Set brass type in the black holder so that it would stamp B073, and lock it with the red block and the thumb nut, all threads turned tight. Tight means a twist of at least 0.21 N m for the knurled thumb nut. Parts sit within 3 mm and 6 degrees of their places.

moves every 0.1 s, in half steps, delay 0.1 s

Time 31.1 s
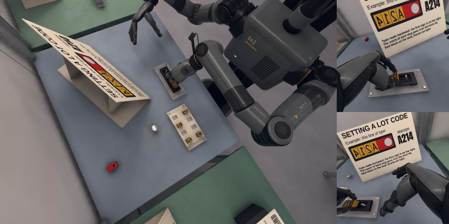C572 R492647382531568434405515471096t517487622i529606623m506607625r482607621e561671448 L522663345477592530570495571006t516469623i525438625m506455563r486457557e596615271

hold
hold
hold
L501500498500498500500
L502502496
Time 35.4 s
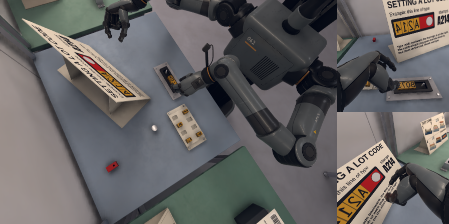C572 R461622358476571434413515548019t517521623i525568624m506544574r487541566e524642441 L531651323467584544570490571017t516477623i526430625m506456574r487460566e621618252

R455458461501540503500 L540484393525502517500
R455460461501538503500e453412449 L540486397525502517500
R453460460502536501500i500502500e459410447 L532488420521502512500
R453460460500538500500e458420434 L520492445514502509500
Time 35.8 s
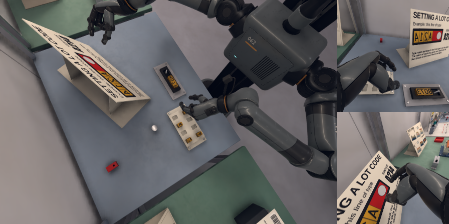C572 R452614351459572443428513568022t517520624i526572625m506544575r487540567e515627434 L538648305459572557572486568017t516477623i526430625m506456575r487460566e645621245

R453464460500538500500e464440418 L508498475e533506500
R452462457500536500500e467448407 Le512502499
R453460455502536501500e475450404
R455458454502536501500e481446396 L500500500
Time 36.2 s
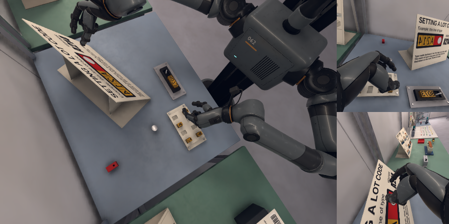C572 R439605343445572459454514587022t517520624i526573625m506544575r487540567e506610412 L539647300458568560573485567017t516477623i526430625m506456575r487460566e655622245

R455458454502536501500e491442394
R455460454502536501500e503438391
R455462459502534501500e517436391
R458462462501532503500e528434385 L500500500
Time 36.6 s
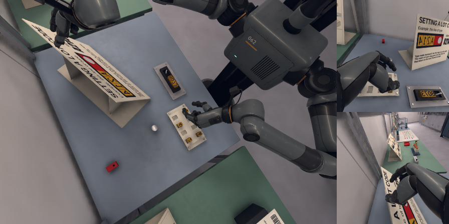C572 R430598335438574474476514596022t517520624i526573625m506544575r487540567e506600394 L539647300458568560573485567017t516477623i526430625m506456575r487460566e655622245

R468468469499528502500e539440395
R478476476499520502500e545452411
R487486485501510503500e533472440
Re514488476
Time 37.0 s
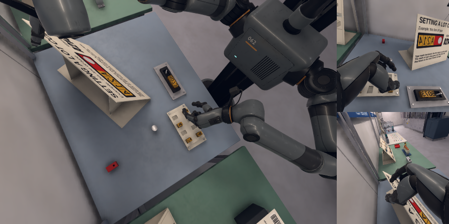C572 R424592330434574487495513599022t517520624i526573625m506544575r487540567e515586369 L540647300458568560573485567017t516477623i526430625m506456575r487460566e655622245

hold
hold
hold
hold
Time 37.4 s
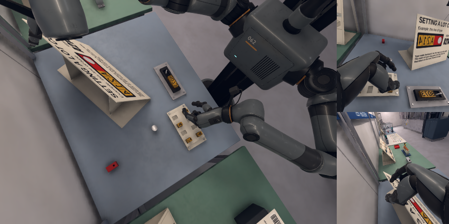C572 R423593330433573487495513599022t517520624i526573625m506544575r487540567e516586368 L539647300458568560573485567017t516477623i526430625m506456575r487460566e655622245

hold
R501500498
hold
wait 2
B500500506
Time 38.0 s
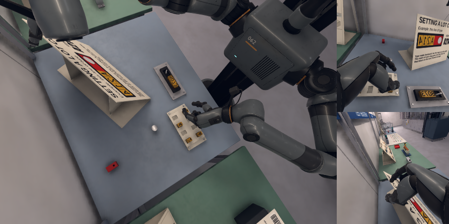C572 R423593329433573486494513599022t517520624i526573625m506544575r487540567e516586368 L539647300458568560573485567017t516477623i526430625m506456575r487460566e655622245

B500500518
R502500496 B500500536
L504500497 B500500551
R506498492 L506500494502498501500 B500500563
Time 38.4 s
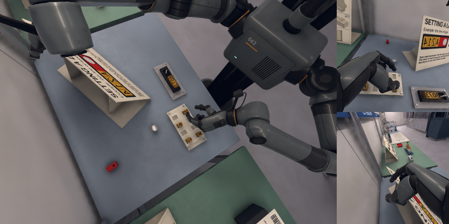C572 R428593311435573480485514598022t517520624i526573625m506544575r487540567e517586358 L546647292453568556566485573017t516477623i526430625m506456575r487460566e666622247

R506498494500500500500 B500500569
B500500572
B500500569
B500500563
